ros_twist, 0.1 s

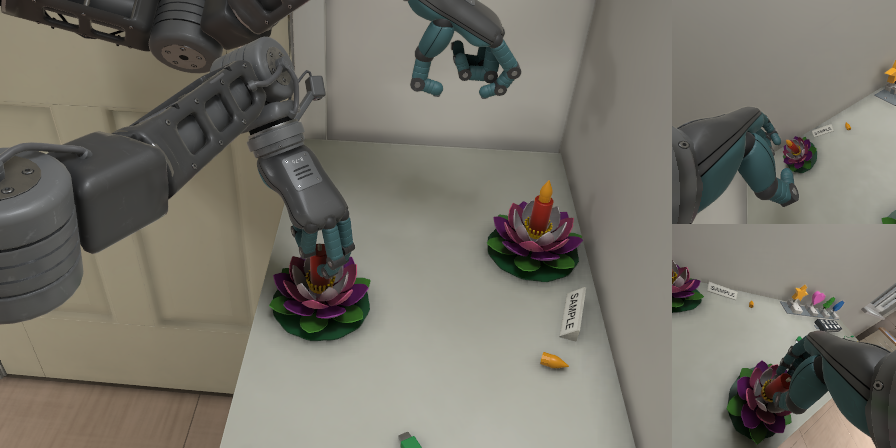R 552 37 87, 0 0 -100, 66 -75 0, 24, tips 13 26 124, 24 66 125, 5 66 125, -10 42 56. L 703 147 246, 0 -6 -100, -100 -1 0, 25, tips 16 -19 107, 16 -75 107, 6 -43 74, -10 -40 66. Base. Camera 639 -572 647, -9 76 -64, 99 11 0

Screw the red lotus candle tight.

right_twist: {linear: {x: -0.005, y: 0.006, z: -0.007}, angular: {x: -0.01, y: -0.01, z: 1.90}}
right_gripper: {position: 0.027}
right_thumb: {thumb_x: 0.000, thumb_y: 0.000, thumb_z: 0.000}
right_index: {index_x: 0.000, index_y: 0.019, index_z: 0.000}
right_middle: {middle_x: 0.000, middle_y: 0.000, middle_z: 0.000}
right_ring: {ring_x: 0.000, ring_y: -0.010, ring_z: 0.040}
left_twist: {linear: {x: 0.000, y: 0.000, z: 0.000}, angular: {x: 0.00, y: 0.00, z: 0.00}}
left_gripper: {position: 0.025}
left_thumb: {thumb_x: 0.000, thumb_y: 0.000, thumb_z: 0.000}
left_index: {index_x: 0.000, index_y: 0.000, index_z: 0.000}
left_middle: {middle_x: 0.000, middle_y: 0.000, middle_z: 0.000}
left_ring: {ring_x: 0.000, ring_y: 0.000, ring_z: 0.000}
cmd_vel: {linear: {x: 0.000, y: 0.000}, angular: {z: 0.00}}
